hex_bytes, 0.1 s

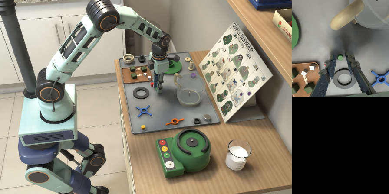R 62 1046 1149, -1 100 0, 35 0 -94, 31. Base. Camera 1080, 0 70 72, 100 0 0

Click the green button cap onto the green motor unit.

800800800800800800FF8800800800
